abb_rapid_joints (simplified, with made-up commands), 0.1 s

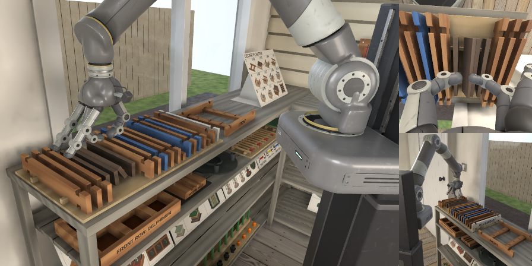R joints 6 35 -7 96 -10 57 -81, 625 -115 113, 0 0 -100, 63 77 0, 12, tips 0 -19 158, 30 125 157, 0 16 160, -30 122 159. Torso joints 791. Base. Camera 434 618 448, -9 -92 -39, -100 7 6
MoveAbsJ [6.2,35.3,-6.9,96.3,-9.9,56.9,-81.1], v10, fine, tool0;
g_MoveTo 12.0;
Set_thumb [0.0,-18.9,157.7];
Set_index [30.3,124.5,157.2];
Set_middle [0.0,16.4,159.8];
Set_ring [-30.3,122.5,159.0];
Set_torso [790.7];
Set_base [0.0,0.0,0.0];

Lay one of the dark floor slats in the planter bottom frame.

MoveAbsJ [6.7,36.9,-6.5,94.5,-9.6,57.4,-81.6], v80, fine, tool0;
g_MoveTo 12.3;
Set_thumb [0.0,-19.1,157.5];
Set_index [30.3,123.9,156.8];
Set_middle [0.0,16.2,160.6];
Set_ring [-30.3,125.4,156.2];
